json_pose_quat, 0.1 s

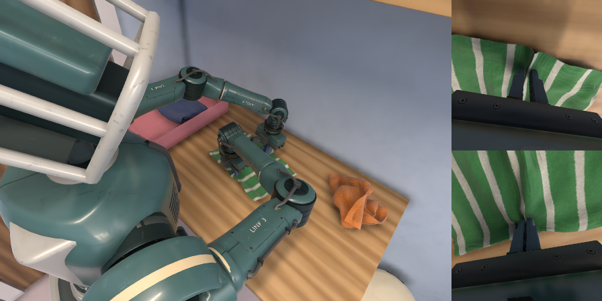R 417 130 775, 16 1 -99, 9 -100 0, 2. L 566 144 775, -10 0 -99, 9 -100 -1, 11. Base. Camera 78 -320 1475, 38 58 -72, 85 -53 2
{"right": {"position": [0.417, 0.130, 0.775], "rotation": [0.003, -0.996, -0.044, -0.083], "gripper": 0.002}, "left": {"position": [0.566, 0.144, 0.775], "rotation": [0.002, -0.998, -0.046, 0.052], "gripper": 0.011}, "base": [0.000, 0.000, 0.000]}

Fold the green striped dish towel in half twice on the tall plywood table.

{"right": {"position": [0.417, 0.129, 0.771], "rotation": [0.001, -0.996, -0.044, -0.081], "gripper": 0.000}, "left": {"position": [0.565, 0.145, 0.772], "gripper": 0.016}}
